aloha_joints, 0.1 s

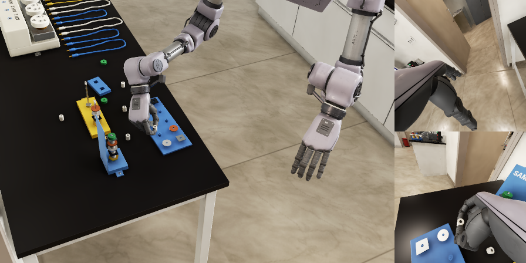R joints 4 12 91 41 -70 -10, 466 -236 88, -20 38 -90, 96 27 -10, 3, tips 15 32 108, 22 57 110, 5 45 65, -12 41 58, -27 39 52. L joints 13 7 122 7 -98 4, 494 296 315, 0 0 -100, -100 0 0, 96, tips 15 12 123, 26 -105 124, 5 -106 125, -16 -106 122, -40 -102 103. Torso joints 613. Base. Camera 1436 496 1285, -62 -36 -70, -55 83 5
[0.231, 0.127, 2.134, 0.119, -1.714, 0.069, 1.00, 0.015, 0.012, 0.123, 0.026, -0.105, 0.124, 0.005, -0.106, 0.125, -0.016, -0.106, 0.122, -0.040, -0.102, 0.103, 0.074, 0.202, 1.584, 0.722, -1.215, -0.175, 0.03, 0.015, 0.032, 0.108, 0.022, 0.057, 0.110, 0.005, 0.045, 0.065, -0.012, 0.041, 0.058, -0.027, 0.039, 0.052, 0.613, 0.000, 0.000, 0.000]

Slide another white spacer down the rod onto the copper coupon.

[0.231, 0.126, 2.133, 0.117, -1.715, 0.068, 1.00, 0.015, 0.012, 0.123, 0.026, -0.105, 0.124, 0.005, -0.106, 0.125, -0.016, -0.106, 0.122, -0.040, -0.102, 0.103, 0.106, 0.328, 1.564, 0.849, -1.230, -0.171, 0.00, 0.016, 0.036, 0.107, 0.021, 0.052, 0.107, 0.005, 0.045, 0.065, -0.011, 0.041, 0.058, -0.027, 0.039, 0.052, 0.613, 0.000, 0.000, 0.000]
